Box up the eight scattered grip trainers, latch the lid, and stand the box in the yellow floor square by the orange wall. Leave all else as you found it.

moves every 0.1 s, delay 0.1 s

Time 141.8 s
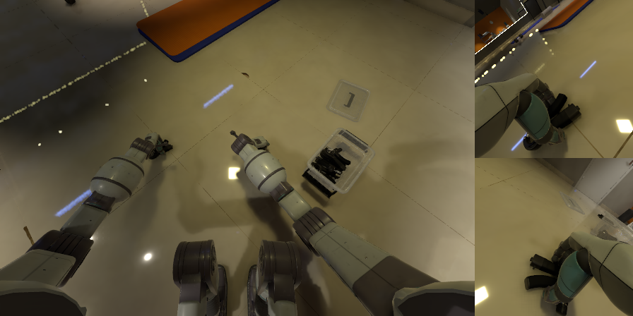C569 R529721352500600501587499549064t521513653i530598655m506597654e564638242 L382721356500600500544500410063t521485653i530401655m506402655e380621227 E500569

Rt500505500i500495500m500495500 Lt500496500i500499500m500506500
Rt500505500i500495500m500495500 Lt500501500m500506500
Rt500499500i500495500m500495500 Lm500506500
Rt500501500i500499500m501500500 Lt500499500i500501500m500501500
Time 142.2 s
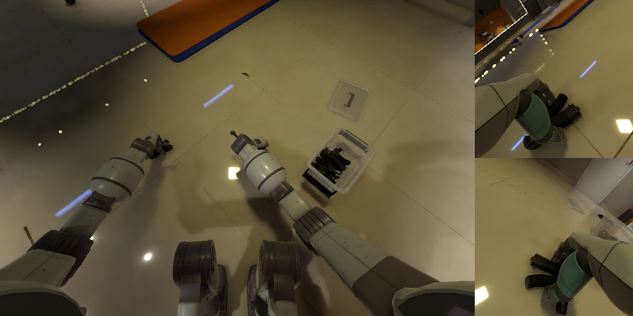C569 R529721352500600501587499549055t521517653i530592655m506592655e564638242 L382721356500600500544500410059t521484653i530401655m506409655e380621227 E500569

Rt501511499i500495499m500498499 Lt501489499i500506499m500503498
Rt501522497i500490498m500496498 Lt501479498i500512499m500505498
Rt502527496i500485497m500492498 Lt502473496i500516498m500508497
Lt501475496
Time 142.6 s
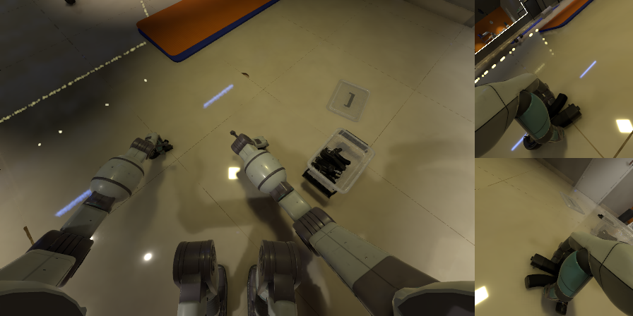C569 R529721352500600501587499549052t521519653i530591655m506591654e565638242 L382721356500600500544500410054t522482653i530404654m506410654e380621227 E500569

Rt502526496i500482497m500490498 Lt502474495i500517497m500511497
Ri499482496
hold
hold
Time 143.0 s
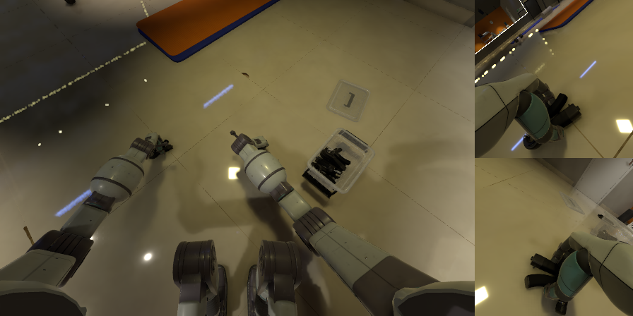C569 R529721352500600501587499549051t521519653i530591655m506590654e565638242 L382721356500600500544500410053t521481653i530404654m506410654e380621227 E500569

R500493500 L500493500
R499485500 L501484500
R498473498500499500500 L506473500500501500500
R496465493500497500500 L513467500500503500500
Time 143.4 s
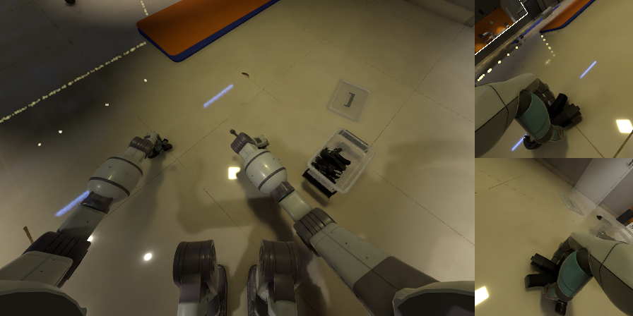C569 R529717351500600501587499549051t522519653i529591655m505590654e565639242 L382717356500600500544500410053t521481653i530404654m506410654e379620226 E500569

R491460486500491500500e518501488 L525464500500509500500e482488496
R485458480499485500500e525500486 L537466499500515500500e480485499
R481457476499481500500t501526495i500483496e527499486 L545469499500518500500e482486502
R479457473499480500500e525498486 L549471499499518500500e486488506
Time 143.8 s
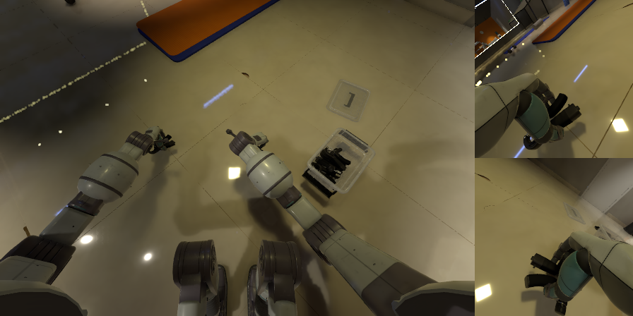C569 R524700345500600501579499562051t522519653i529590655m505590654e572639237 L394703356499600500530501405053t521481653i530404654m506410654e372616224 E500569

R478458472500480500500e524497488 L550471499499518499500
R479459473500481500500e522496492 L550471499499519499500
R481463474499483500500e519496495 L549471499500519499500
R483467477499484500500e516496498 L549472499500519499500
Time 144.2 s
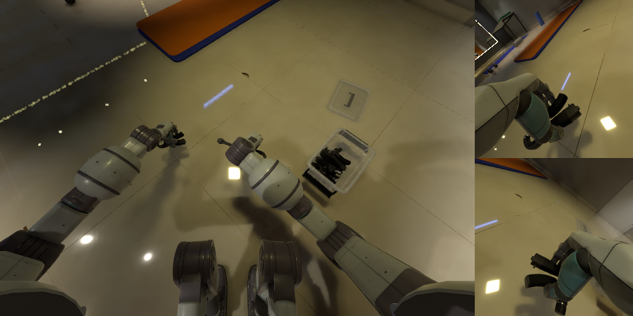C569 R515683334500600502559498581051t522519653i529590655m505590654e582638232 L414691355499600500504500400053t521481653i530404654m506410654e368611227 E500569

R485473482499487500500e512496500 L549471499499518499500
R488478486499489500500 L549472500499518499500
R491483489499492500500 L545474500499517499500
R494488492499494500500t500526495 L540477500499515499500
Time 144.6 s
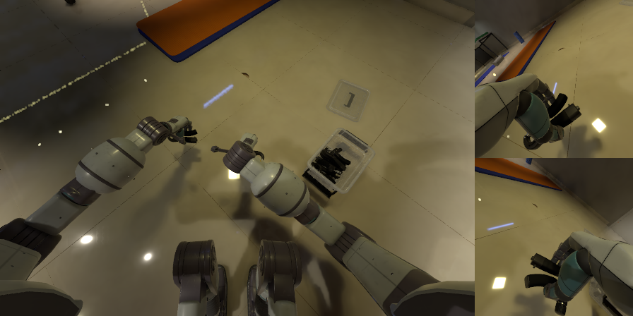C569 R510672326501600501543498590051t522519653i529590655m505590654e588636231 L435680355499600500478500402053t521481653i530404654m506410654e366608233 E500569

R497494496 L534479500500512499500
L528483500500510499500
L521488500500508499500
L515491501500506499500
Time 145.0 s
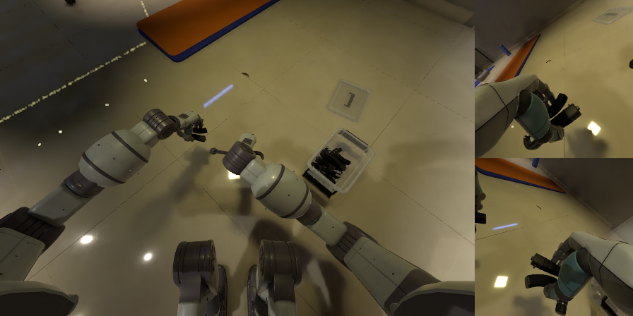C569 R509670325500600501540499592051t521519653i529590655m505590654e589636231 L448672354500600500462500407053t521481653i530404654m506410654e367607240 E500569

L508495500
hold
hold
hold
hold
